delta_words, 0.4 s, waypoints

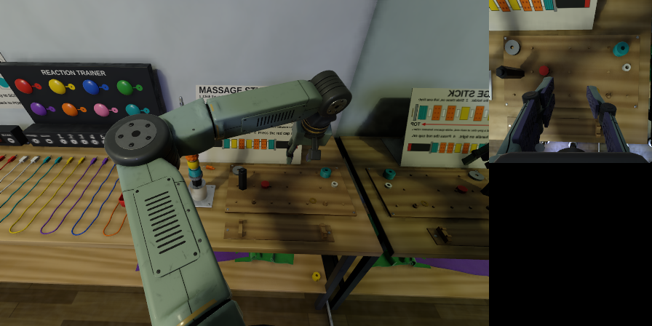R 162 439 524, -3 94 34, 100 4 -3, 47. Base. Head 11 42. Camera 624, 0 67 75, 100 0 0

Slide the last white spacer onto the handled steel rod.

R right 149 down 60 away 49 tipnear 4 cw 7 B500500500 E500500
